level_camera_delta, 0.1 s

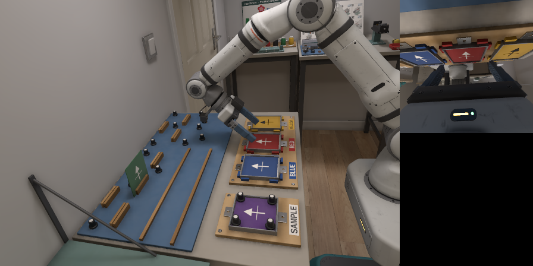R 115 440 779, 69 69 -19, 26 1 97, 107. Base. Camera 506, -7 48 87, 99 13 0

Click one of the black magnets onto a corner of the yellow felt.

R481500516503500509460 B500500500
